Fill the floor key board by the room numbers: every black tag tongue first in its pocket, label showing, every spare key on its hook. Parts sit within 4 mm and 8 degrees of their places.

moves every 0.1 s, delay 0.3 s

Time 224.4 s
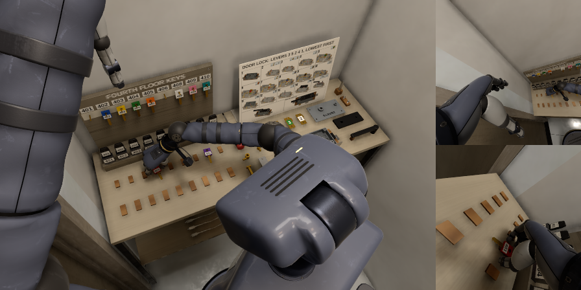C557 R446758391490598515414499448022t515521625i515573626m506544574r490541566l478539560e547697388 L458572334500600500572500431096t515512623i521394624m504394625r487393622l472396602e455574258

Rt500503500i500496500
Rt500505499i500495499l501500499
R500498500t501508498i501492498m500500497r500500497l501500497
R499487500
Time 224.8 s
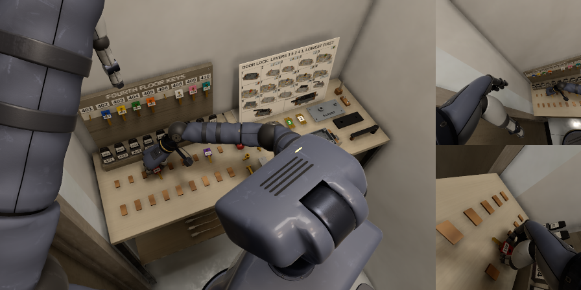C557 R446758391490598515414499448014t515526625i515567626m506544574r490541566l478539560e547697388 L458572334500600500572500431096t515512623i521394624m504394625r487393622l472396602e455574258

R497475500502500501500t500510498i501491498m500500497r500500497
R489469500509501504500m500500497r500500497l500500498
R481468498516502507500t500509498m500500497l500500498e496489507
R474468498521502510500m500500497r500500497l500501498
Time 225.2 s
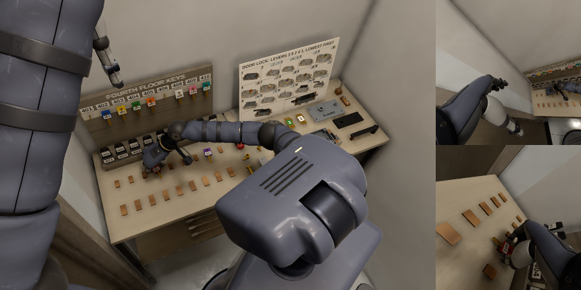C557 R445752391490598516414500448013t515527625i515566626m506544571r490540563l479539557e547695389 L458572334500600500572500431096t515512623i521394624m504394625r487393622l472396602e455574258

R472470498523502512500m500500497r500500497l501501498
R471471497523502513500
R471471498524502513500m500500497r500501498l500501498
R471472499524503513500
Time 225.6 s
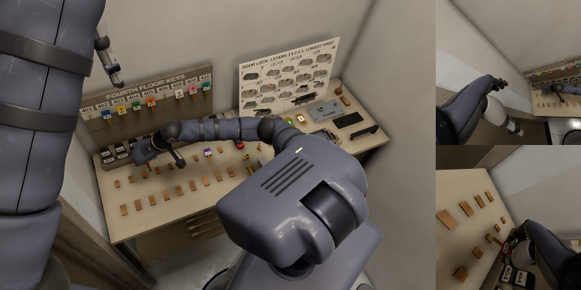C557 R435739392478588543413502451013t515527625i515566626m507544567r490540560l479540554e544692390 L458572334500600500572500431096t515512623i521394624m504394625r487393622l472396602e456574258

R471472499524503512500
R471473499524503512500r499501499
R471473500524503512500
R471473500524502513500
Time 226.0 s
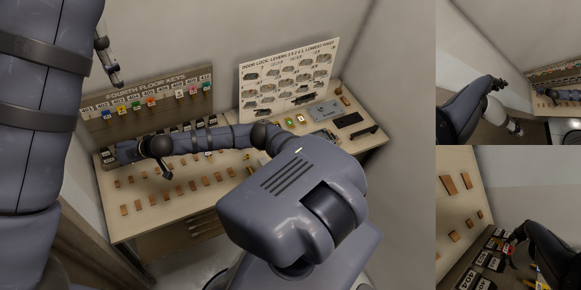C557 R422725392467563571411503455013t515527625i515566626m507544565r491541558l479541553e537695385 L458572334500600500572500431096t515512623i521394624m504394625r487393622l472396602e456574258

R471473502525502513500
R472477507524503512500
R475481512523503511500
R482488516518502509500
